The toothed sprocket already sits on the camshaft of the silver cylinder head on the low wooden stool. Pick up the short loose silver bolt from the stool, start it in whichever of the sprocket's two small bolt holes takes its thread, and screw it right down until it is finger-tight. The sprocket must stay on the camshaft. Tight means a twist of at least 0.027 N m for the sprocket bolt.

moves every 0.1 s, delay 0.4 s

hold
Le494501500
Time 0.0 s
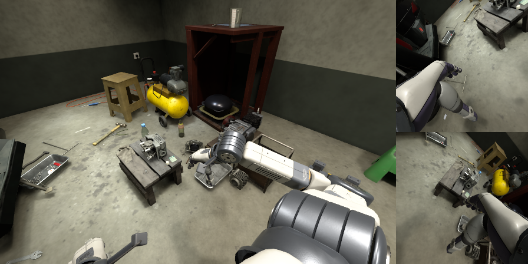C536 R504628355500600500430500571096t515488623i521606624m504606625r487607622l472604602e597603314 L442636286500600500570500428096t515512623i521394624m504394625r487393622l472396602e466642206

Le485501500
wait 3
B500500501
B500498505
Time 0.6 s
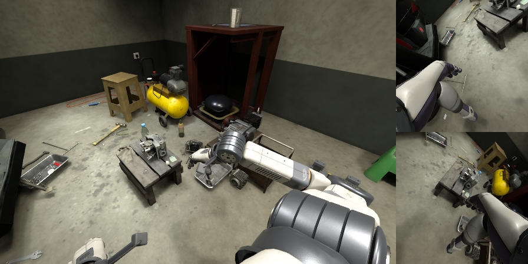C536 R504628355500600500430500572096t515488623i521606624m504606625r487607622l472604602e597603314 L442636286500600500570500428096t515512623i521394624m504394625r487393622l472396602e463642206

B500494514
B500489524
B500484534
B499480543
B498476552
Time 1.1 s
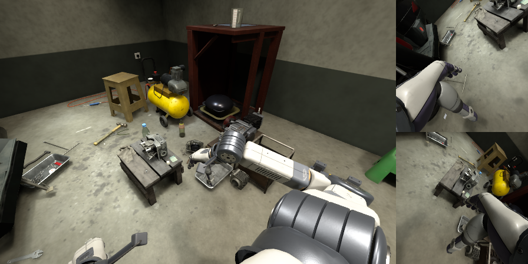C536 R504628355500600500430500572096t515488623i521606624m504606625r487607622l472604602e597603315 L442636286500600500570500428096t515512623i521394624m504394625r487393622l472396602e462642206

B497472560
B496469566
B494466571
B491463577
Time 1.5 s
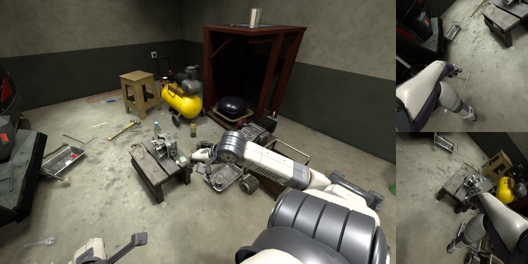C536 R500627351500600500429500571096t515488623i521606624m504606625r487607622l472604602e595602309 L439635281500600500571500429096t515512623i521394624m504394625r487393622l472396602e459641202

B488461581
B486461583
B483461585
B481462585
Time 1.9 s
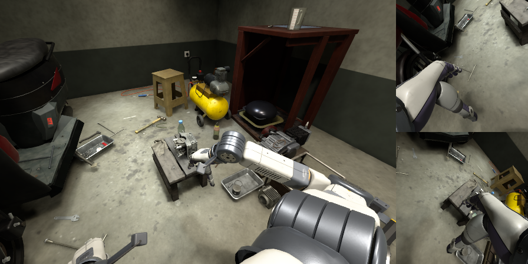C536 R505628356500600500431500572096t515488623i521606624m504606625r487607622l472604602e599603315 L443637287500600500569500428096t515512623i521394624m504394625r487393622l472396602e463642207

B479463584
B477465582
B476469579
B476472576
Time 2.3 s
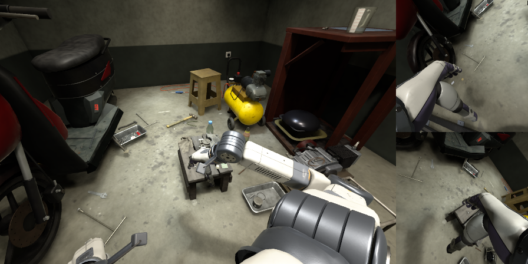C536 R503625354500600500431500572096t515488623i521606624m504606625r487607622l472604602e596600313 L440633286500600500569500428096t515512623i521394624m504394625r487393622l472396602e460639206

B477476569
B478480562
B480483557
B483487548
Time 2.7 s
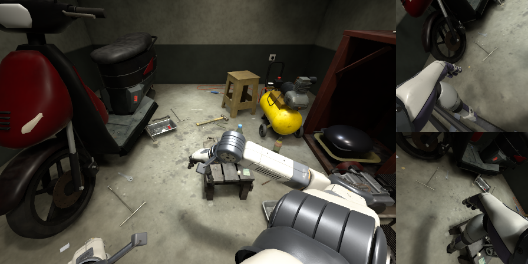C535 R500622357500600500428500569096t515488623i521606624m504606625r487607622l472604602e595597318 L440631287500600500572500431096t515512623i521394624m504394625r487393622l472396602e460637209

B486490539
B489493529
B492495521
B496497511
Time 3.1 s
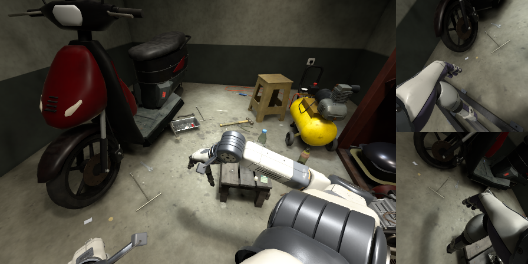C536 R504624354500600500430500572096t515488623i521606624m504606625r487607622l472604602e597599313 L442633285500600500570500428096t515512623i521394624m504394625r487393622l472396602e462639205

hold
hold
hold
hold
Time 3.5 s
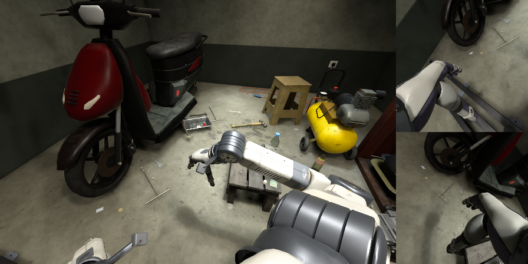C536 R501624353500600500430500572096t515488623i521606624m504606625r487607622l472604602e594599312 L438633284500600500570500428096t515512623i521394624m504394625r487393622l472396602e458639204

R500501500 L500501500
R500504500e500505500 L500505500e500505500
R500511500e500512500 L500512500e500512500
R500519500e500519500 L500519500e500519500
R500525500e500523499 L500525500e500522498
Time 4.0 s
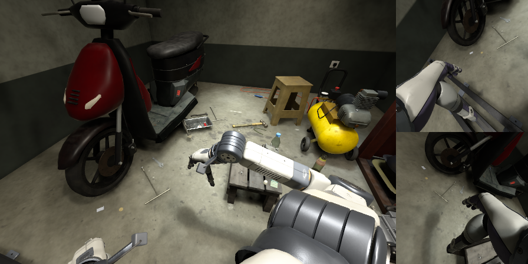C536 R501624353500600500430500572096t515488623i521606624m504606625r487607622l472604602e594599312 L439633284500600500569500428096t515512623i521394624m504394625r487393622l472396602e458639204

R500529500e500525497 L500529500e500524496
R500527500e500524498 L500526500e500523498
R500524500e500523499 L500523500e500522499
R500521500e500521500 L500520500e500522501
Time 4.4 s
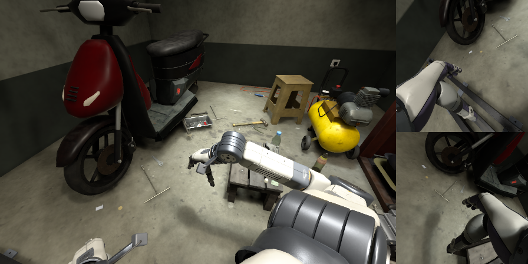C537 R501627353500600500431500572096t515488623i521606624m504606625r487607622l472604602e594601312 L438636286500600500569500428096t515512623i521394624m504394625r487393622l472396602e457640205

R500521500e500522500 L500521500e500522500
R500520500e500521501 L500521500e500522501
R500521500e500522501 L500522500e500522501
R500520500e500521501 L500520500e500522502
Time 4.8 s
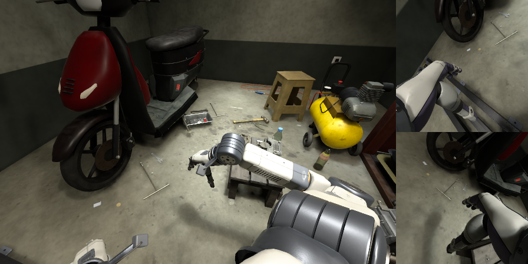C536 R500630358500600500431500572096t515488623i521606624m504606625r487607622l472604602e593603316 L437639291500600500569500428096t515512623i521394624m504394625r487393622l472396602e456642209

R500515500e500520503 L500515500e500521506
R500508500
hold
L500500500
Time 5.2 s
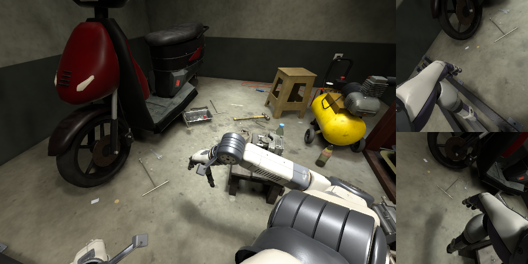C536 R502628355500600500431500572096t515488623i521606624m504606625r487607622l472604602e595601313 L439637287500600500569500428096t515512623i521394624m504394625r487393622l472396602e459640205

hold
hold
hold
hold
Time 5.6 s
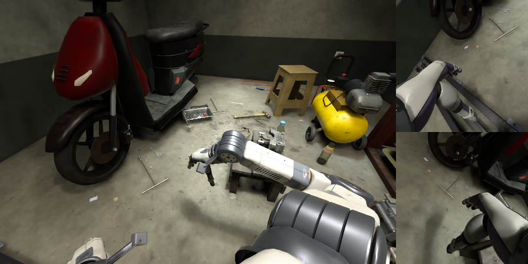C536 R503629355500600500431500573096t515488623i521606624m504606625r487607622l472604602e596604313 L441637287500600500569500427096t515512623i521394624m504394625r487393622l472396602e459643207

Ri498500500m500487500r500495501
Ri496500500m500461491r500472499l501485506
Ri495500500m501444468r501440477l505454502
Rm502454454r502442452l507437477
Ri498500500m502478461r505468448l506454454
Rr502493469l504483460
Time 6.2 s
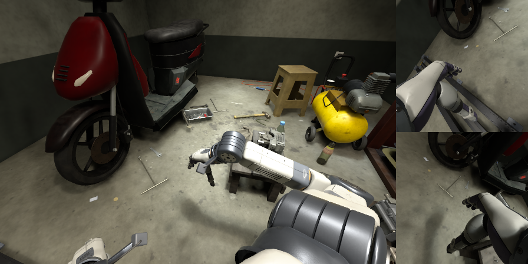C536 R503629355500600500431500573096t515488623i521606624m504603625r487606622l472604602e596604313 L441638287500600500569500427096t515512623i521394624m504394625r487393622l472396602e459644207

Rm500499493l501499481
Rm500500498r500500498l500501494
R503501500500502500500t500509501i500491501r500500498l501500496
R511503501500506500500t500512501i500489501
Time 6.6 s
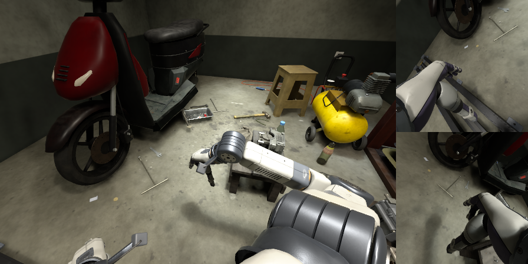C536 R503629355500600500431500573072t515488623i516604624m505546587r490542587l477545593e596604313 L441638287500600500569500427096t515512623i521394624m504394625r487393622l472396602e459644207

R522506502500511500500t500513501i500487500
R533509503500515500500t500510496i499487490
R541512503500518500500t500511490i500486484
R546513504500519500500t501513483i501489484
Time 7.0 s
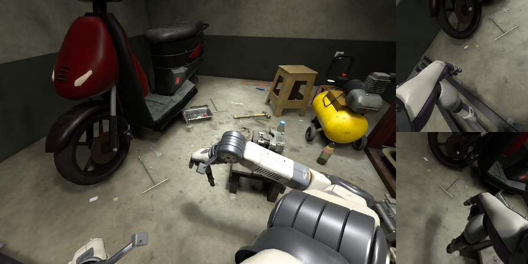C536 R504629355500600500432500573068t515490624i515603625m506544575r490540567l478539561e596604313 L441638287500600500569500427096t515512623i521394624m504394625r487393622l472396602e459644207

R549514505500519500500t501510486i502490492
R549514505500519499500t501512492i502489498
R548514504500519499500t500510497i501489500
R548513504500519499500t501511499i500495500
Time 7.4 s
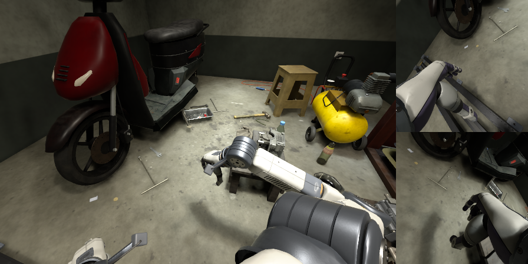C536 R516632356500600500447500585041t515507621i515582616m506544575r490540566l479539560e600608300 L441638287500600500569500427096t515512623i521394624m504394625r487393622l472396602e459644207

R549513504500518500500t500504499i500498499
R548514504500518500500t501506497i502490495m500500498r500500498l500501498
R544513504500519499500t500499500i500498500m500500499r499500500l500501500
R537511504500519499500t500501500m500500501r500500501
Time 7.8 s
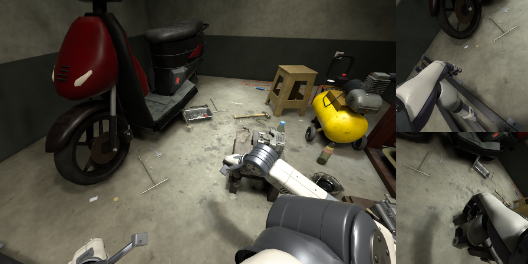C536 R535638357500600500471500596019t517522607i517569608m506544575r490540566l479539560e603612282 L440638287500600500569500427096t515512623i521394624m504394625r487393622l472396602e459644207

R528508503500518499500t500505499i500496499m500499500r500501500l500499500e495506489
R519505502501515500500t500501501i500501501m500500501r500500501l500499500e495505495
R510503501501511500500
R504501500500506500500t500498501
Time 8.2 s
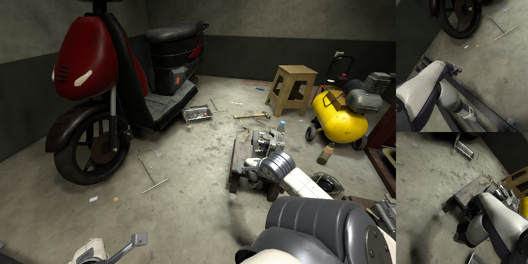C536 R555643359499600500497500600009t517529605i518561605m506544573r490540565l479539559e602614268 L441638287500600500569500427096t515512623i521394624m504394625r487393622l472396602e459644207

R501500500
R500500500500500499500
R500500500
hold
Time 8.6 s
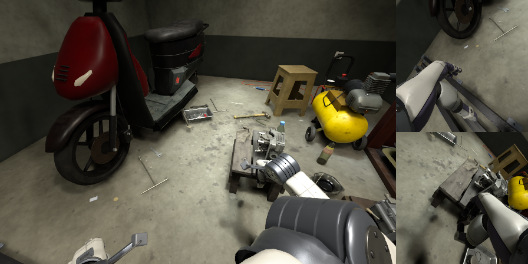C536 R564646360499600500519500598009t517530606i518563608m506543574r490540566l479539559e600616265 L441638287500600500569500427096t515512623i521394624m504394625r487393622l472396602e459644207

R500500501
R500502508500501500500
R501504518501502500500
R502507532502503500500
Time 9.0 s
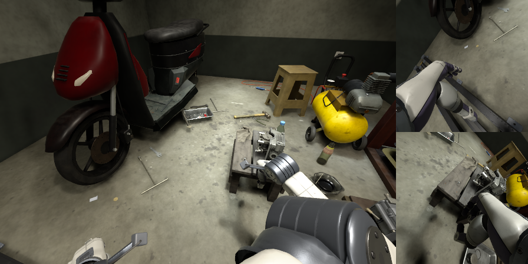C536 R564646360500600500520500598010t517529606i518565608m506544575r490540567l479539559e600617265 L441638287500600500569500427096t515512623i521394624m504394625r487393622l472396602e459644207

R502509543502503499500
R502510551502504499500
R502510555502504499500
R503511555503504499500
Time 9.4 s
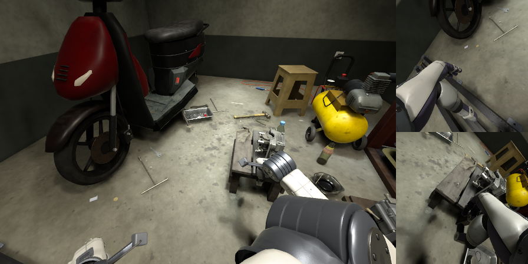C536 R564647364500600501522499598010t517529606i518565608m506544575r490540567l479539559e599617268 L441638287500600500569500427096t515512623i521394624m504394625r487393622l472396602e459644207

R503511554503504499500e487499542
R503510546503505500500e488498535
R502507539503505500500
R501506526503504499500
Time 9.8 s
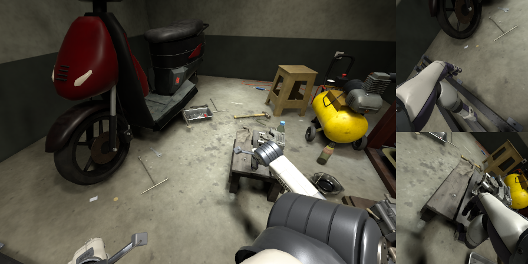C536 R565651385501600503527497596010t517529606i518565608m506544575r490540567l479539559e596620284 L441638287500600500569500427096t515512623i521394624m504394625r487393622l472396602e459644207

R501503517502503499500
R501502508
R500500503
R500501500501500500500
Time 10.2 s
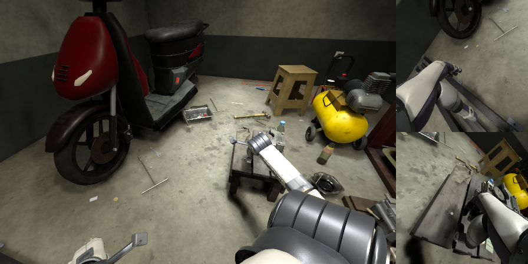C536 R566654403502600506533493594010t517529606i518565608m506544575r490540567l479539559e591619300 L441638287500600500569500427096t515512623i521394624m504394625r487393622l472396602e459644207

hold
R500500500
R499501501
R498505503500501500500
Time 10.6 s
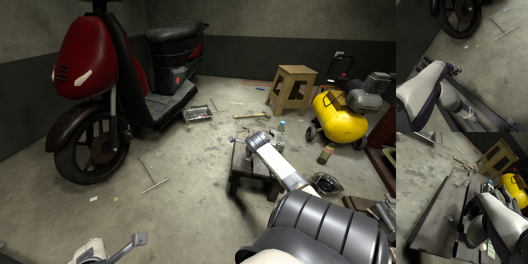C536 R567655406503600507535492593010t517529606i518565608m506544575r490540567l479539559e589619303 L441638287500600500569500427096t515512623i521394624m504394625r487393622l472396602e459644207

R497510506500502500500
R497516507500502500500
R497519507500503500500
R498518504500503500500
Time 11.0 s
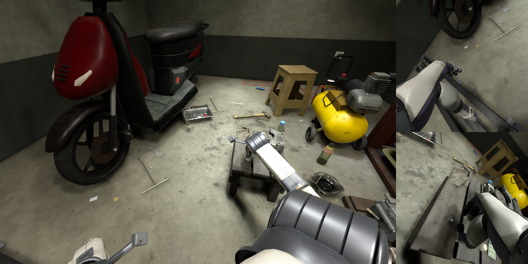C536 R567656407503600508535491593010t517529606i518565608m506544575r490540567l479539559e589619303 L441638287500600500569500427096t515512623i521394624m504394625r487393622l472396602e459644207

R499515501500503500500
R500510500
R500506500500501500500
hold
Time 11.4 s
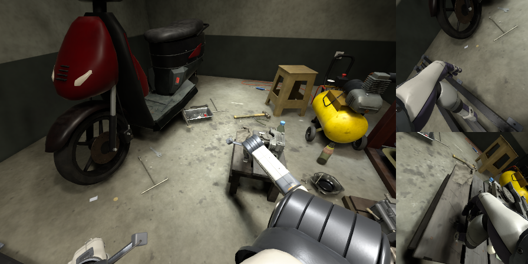C536 R566661409503600508538491592010t517529606i518565608m506544575r490540567l479539559e585621305 L441638287500600500569500427096t515512623i521394624m504394625r487393622l472396602e459644207

hold
hold
Rt500505500i500495500
hold
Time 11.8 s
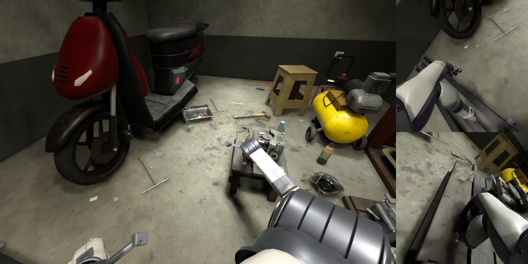C536 R565666409503600508541491591010t517529606i518565608m506544575r490540567l479539559e583623305 L441638287500600500569500427096t515512623i521394624m504394625r487393622l472396602e459644207

Ri500495500
Ri501494500
Rt500501500i501494500
Rt500502500i501494500
Rt500499500i500499499
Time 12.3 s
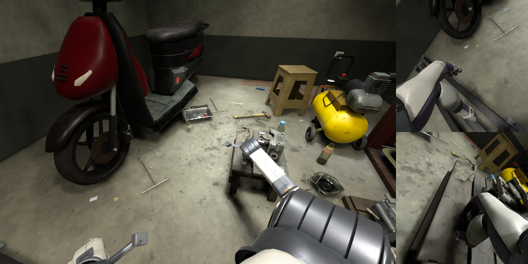C536 R565666409503600508541492591004t517533606i518561608m506544575r490540567l479539559e583623305 L441638287500600500569500427096t515512623i521394624m504394625r487393622l472396602e459644207

Rt500501499i500498498m500500499r500500498l500501499
Rt501503498i501497497m500500497r500500497l501500497
Rr500500497l501501497
Rt501504498i501496499m500500497r500500497
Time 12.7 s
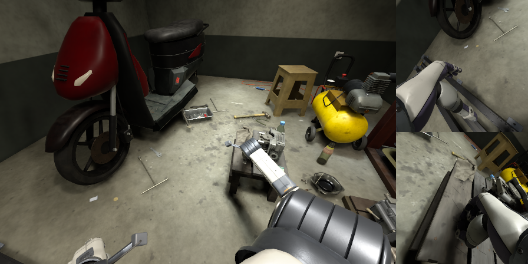C536 R565666409503600508541492591000t517534607i519555609m506544575r490540567l479539559e583623305 L441638287500600500569500427096t515512623i521394624m504394625r487393622l472396602e459644207

Rm500500497r500500497l501500498
Rm500500497r500500497l500500498
Rm500500497r500500497l500500498
hold
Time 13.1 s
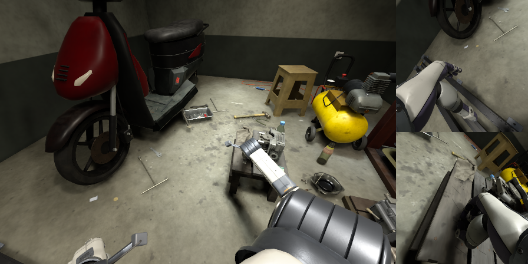C536 R565666409503600508541492591000t518534606i519555607m506544572r490540563l479539557e583623305 L441638287500600500569500427096t515512623i521394624m504394625r487393622l472396602e459644207

Rm500500497r500501498l500501498
R500498500
R500495500
R500488500t500504499i500496498m500501498r500501499l500501499
R500481500
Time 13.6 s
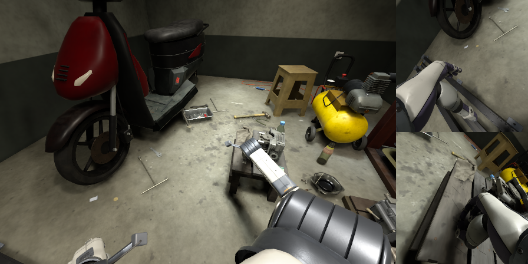C536 R565666409503600508541492591000t518535606i519554608m506544568r490540560l479540554e583623305 L441638287500600500569500427096t515512623i521394624m504394625r487393622l472396602e459644207

R501470501
R503461501e511487507
R505454502500499500500
R508451503
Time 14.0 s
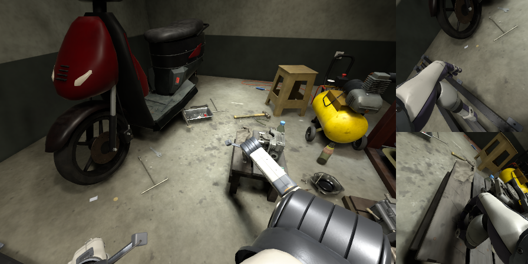C536 R565664409503600508541492591000t518535606i519553608m506544565r490541558l478541552e583622305 L441638287500600500569500427096t515512623i521394624m504394625r487393622l472396602e459644207

R514453505500499500500
R520457507500499500500
R530468510
R539479514500499500500
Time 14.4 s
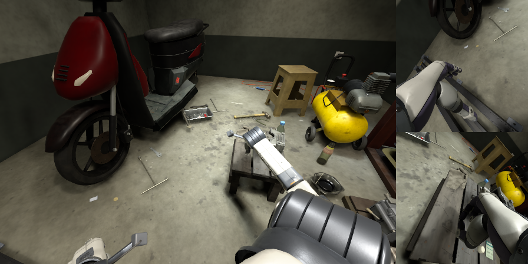C536 R566649410503600508540491591000t517535607i519553607m506545564r490541558l478541552e587618307 L441638287500600500569500427096t515512623i521394624m504394625r487393622l472396602e459643207

R545490516
R546496516500499500500e509487504
R540500514e508488503
R533501511500499499500t501505497i500498499r500501499
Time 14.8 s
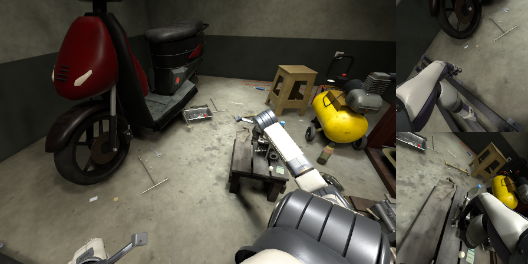C536 R574632412503600508539491592000t517535607i519553607m506545564r490541558l478541552e591612311 L441638287500600500569500427096t515512623i521394624m504394625r487393622l472396602e459644207

R522501508
R515501505
hold
R502500501501500500500
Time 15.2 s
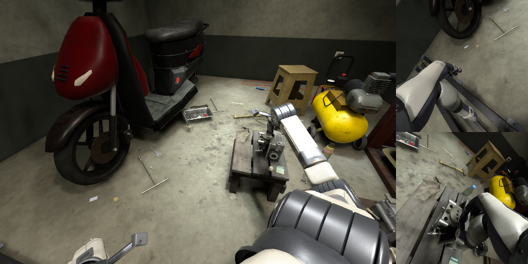C536 R592629418503600508538492592000t517535607i519553607m506545564r490541558l478541552e594606313 L441638287500600500569500427096t515512623i521394624m504394625r487393622l472396602e459643207

hold
hold
hold
R495503503500503500500
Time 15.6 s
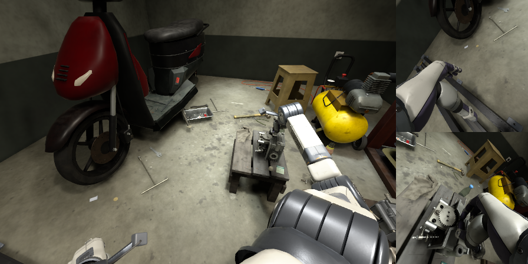C536 R599630421503600508537492592000t517535607i519553608m506545564r490542557l478541552e595604314 L441638287500600500569500427096t515512623i521394624m504394625r487393622l472396602e459644207

R491507506500506500500
R490512507500508500500
R493516505500509500500
R497515502500509500500
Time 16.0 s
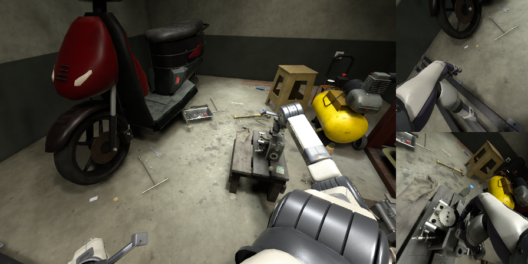C536 R599630421503600508537491592000t517535607i519553608m506545564r490542557l478541552e595605314 L441638287500600500569500427096t515512623i521394624m504394625r487393622l472396602e459644207

R499511500500508500500
R500507500500505500500
R500505500
R500504500
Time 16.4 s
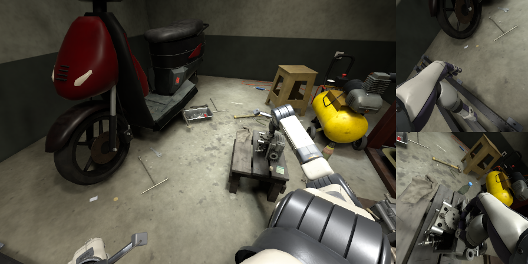C536 R596634423504600508546491588000t517535607i519553608m506545564r490542557l478541552e592606317 L441638287500600500569500427096t515512623i521394624m504394625r487393622l472396602e459644207

R500503500
R500503500
hold
R500503500
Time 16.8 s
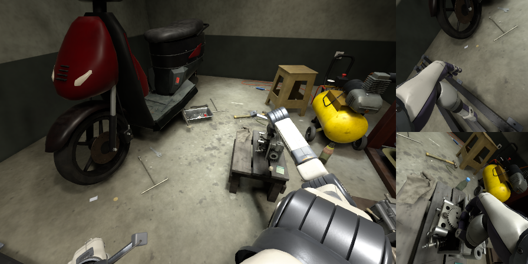C536 R596637423505600508553491584000t517535607i519553608m506545564r490542557l478541552e591607317 L441638287500600500569500427096t515512623i521394624m504394625r487393622l472396602e459644207

hold
hold
R500501500
R500499500
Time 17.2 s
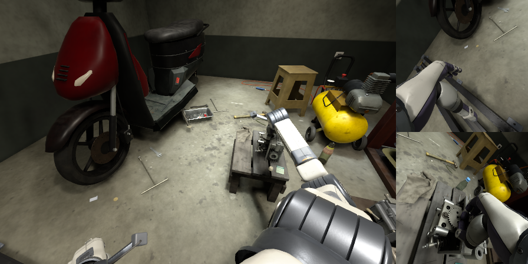C536 R596638423505600508553491584000t517535606i519553607m506545564r490542557l478541552e591607317 L441638287500600500569500427096t515512623i521394624m504394625r487393622l472396602e459644207

R500498500
R501499501
R501500501
hold
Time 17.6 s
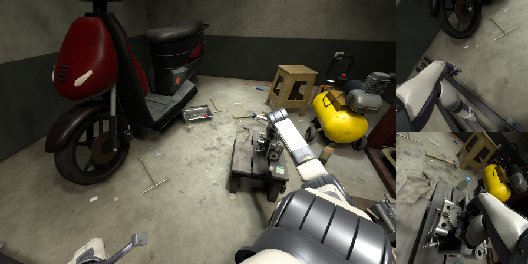C536 R596638423505600508553491584000t518535606i519553607m506545564r490542557l478541552e591607317 L441638287500600500569500427096t515512623i521394624m504394625r487393622l472396602e459644207

R500502500
hold
R500502500
hold
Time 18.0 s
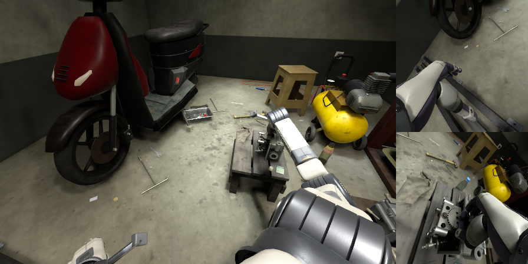C536 R596638424505600508553491584000t518535606i519553607m506545564r490542557l478541552e591607318 L441638287500600500569500427096t515512623i521394624m504394625r487393622l472396602e459643207

hold
R500500500
R500499500
R499499500
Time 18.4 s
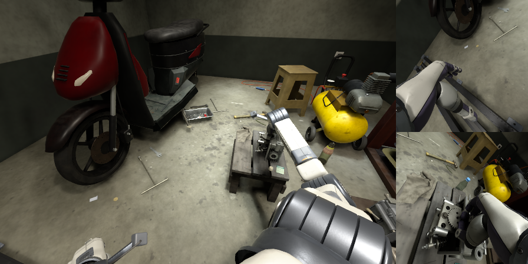C536 R596638424505600508553491584000t518535606i519553607m506545564r490542557l478541552e590607318 L441638287500600500569500427096t515512623i521394624m504394625r487393622l472396602e459644207

hold
R499500500
R499501500
R500502500
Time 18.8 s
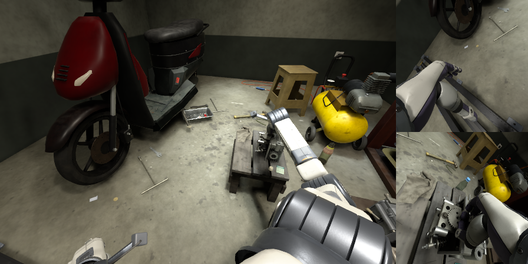C536 R596638424505600508553491584000t518535606i519553607m506545564r490542557l478541552e590607318 L441638287500600500569500427096t515512623i521394624m504394625r487393622l472396602e459644207

R500502500
hold
R500502500
hold
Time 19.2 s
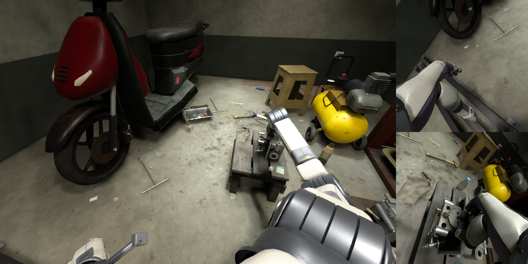C536 R596638423505600508553491584000t518535606i519553607m506545564r490542557l478541552e590607318 L441638287500600500569500427096t515512623i521394624m504394625r487393622l472396602e459644207

hold
R500500500
R500499500
R501499500
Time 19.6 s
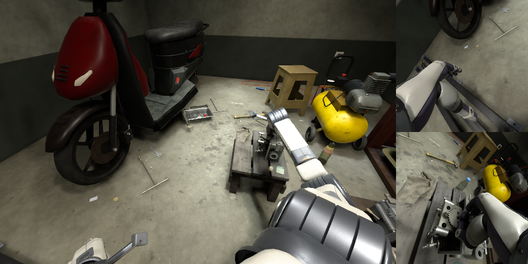C536 R596638424505600508553491584000t518535606i519553607m506545564r490542557l478541552e590607318 L441638287500600500569500427096t515512623i521394624m504394625r487393622l472396602e459644207

R502499499
R502500499
hold
R500502500
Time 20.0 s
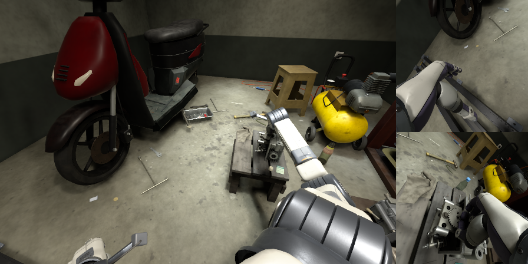C536 R596638423505600508553491584000t518535606i519553607m506545564r490542557l478541552e590607318 L441638287500600500569500427096t515512623i521394624m504394625r487393622l472396602e459644207

R500502500
R500502500
R500502500
hold
